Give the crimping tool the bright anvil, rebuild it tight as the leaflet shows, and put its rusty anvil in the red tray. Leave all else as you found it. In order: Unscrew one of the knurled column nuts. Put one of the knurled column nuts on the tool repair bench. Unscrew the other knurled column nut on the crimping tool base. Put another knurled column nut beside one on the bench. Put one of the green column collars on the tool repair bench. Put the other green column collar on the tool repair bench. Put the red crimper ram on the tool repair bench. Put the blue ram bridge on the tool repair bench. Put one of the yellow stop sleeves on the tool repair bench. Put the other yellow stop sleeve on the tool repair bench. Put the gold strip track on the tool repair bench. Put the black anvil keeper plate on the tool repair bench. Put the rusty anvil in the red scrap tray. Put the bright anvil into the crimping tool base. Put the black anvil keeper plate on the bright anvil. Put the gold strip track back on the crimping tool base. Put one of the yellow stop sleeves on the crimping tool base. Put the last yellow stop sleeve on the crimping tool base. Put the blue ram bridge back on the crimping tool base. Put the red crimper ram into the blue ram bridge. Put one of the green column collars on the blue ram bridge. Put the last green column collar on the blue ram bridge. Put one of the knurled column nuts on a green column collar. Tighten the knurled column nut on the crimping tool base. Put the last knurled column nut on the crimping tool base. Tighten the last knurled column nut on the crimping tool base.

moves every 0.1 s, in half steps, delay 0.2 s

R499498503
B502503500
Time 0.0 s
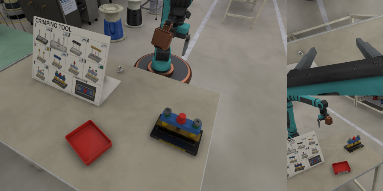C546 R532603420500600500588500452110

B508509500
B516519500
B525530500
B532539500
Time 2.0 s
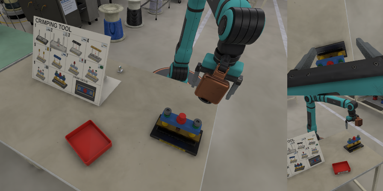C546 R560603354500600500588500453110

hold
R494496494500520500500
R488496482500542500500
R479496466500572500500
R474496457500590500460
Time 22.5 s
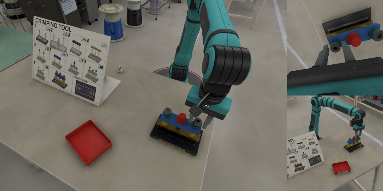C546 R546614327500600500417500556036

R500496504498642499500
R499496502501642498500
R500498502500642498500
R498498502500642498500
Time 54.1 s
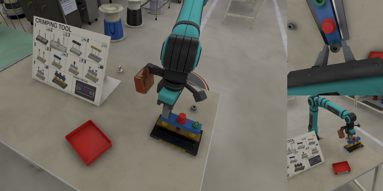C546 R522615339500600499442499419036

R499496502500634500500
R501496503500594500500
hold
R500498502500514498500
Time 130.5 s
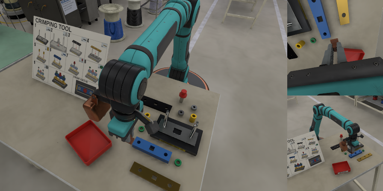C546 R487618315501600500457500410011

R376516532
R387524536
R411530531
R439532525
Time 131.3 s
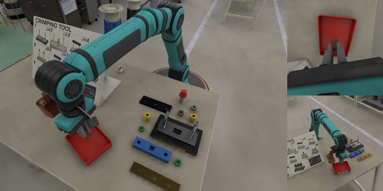C546 R451626323501600500457500410011

hold
hold
R501496502
hold
R503496501
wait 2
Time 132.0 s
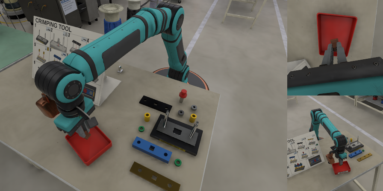C546 R451626323500600500457500410011

R503516501
R502536499
R502554499
R500554500
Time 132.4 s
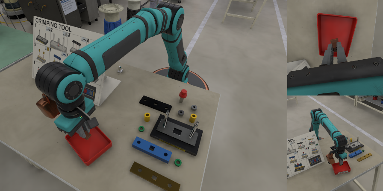C546 R451627323500600500457500410011

R501544502
R501530502
R503516501
hold
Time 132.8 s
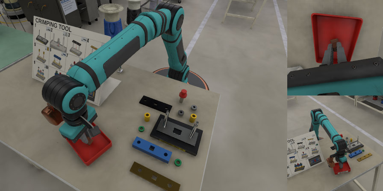C546 R451637323500600500457500410011

hold
R501500502500500500517
hold
hold
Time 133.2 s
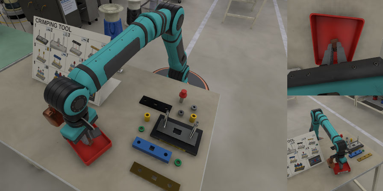C546 R451638323500600500457500410011

hold
hold
R503496501
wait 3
E498499
E485493
E460481
E426466
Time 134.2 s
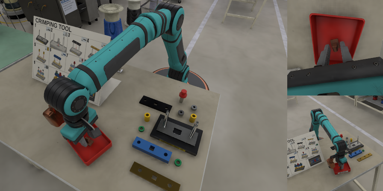C546 R451638323500600500457500410028

E393450
E365438
E346429
E338425
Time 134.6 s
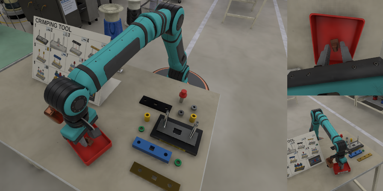C546 R451638323500600500457500410028

E342427
E357434
E382446
E416461
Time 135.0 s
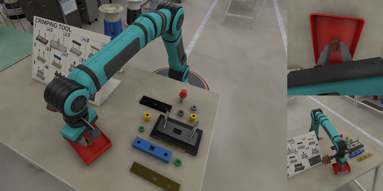C546 R451638323500600500457500410028

hold
hold
hold
hold
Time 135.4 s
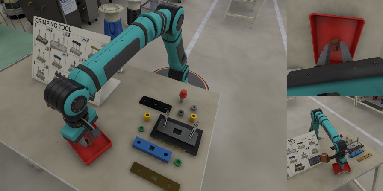C546 R451638323500600500457500410028

hold
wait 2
E504502
E521510
E549523
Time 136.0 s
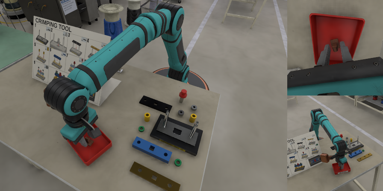C546 R451638323500600500457500410028

E584539
E616554
E642565
E657573
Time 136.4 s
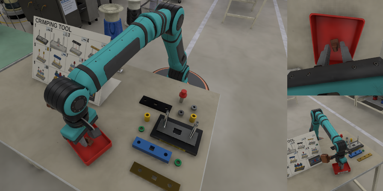C546 R451638323500600500457500410028

E662575
E655572
E637563
E609550
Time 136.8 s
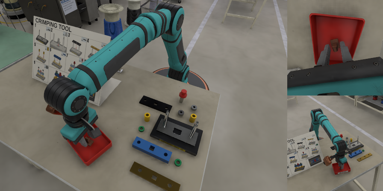C546 R451638323500600500457500410028

E573533
hold
hold
hold
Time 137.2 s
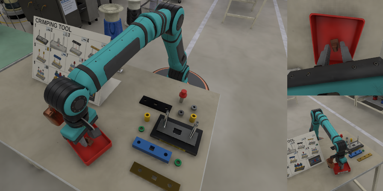C546 R451638323500600500457500410028

hold
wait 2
R501492502
R501472502
R506446504500502500500
